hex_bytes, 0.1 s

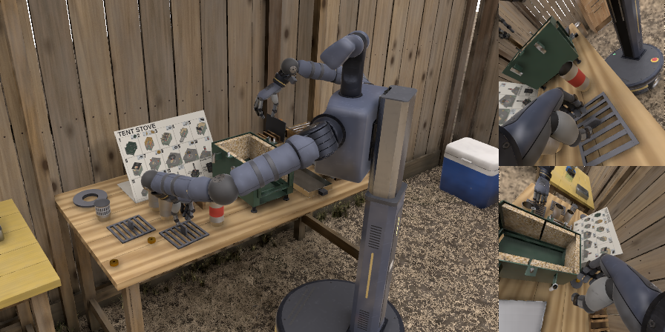R 82 833 2080, 4 100 -1, -97 4 -23, 29, tips 15 25 125, 21 68 126, 4 69 126, -13 69 122, -28 72 110. L -235 1052 1598, 0 100 0, -76 0 -65, 28, tips 15 -26 124, 21 -68 125, 4 -69 125, -12 -69 122, -28 -71 109. Base. Camera 1836, 0 46 89, 100 -1 0

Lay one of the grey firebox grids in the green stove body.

800800800800800800B1A8008008008008008008008008008008008008008008007FE802879800800800B60800800800800800800800800800800800800800800800800800800
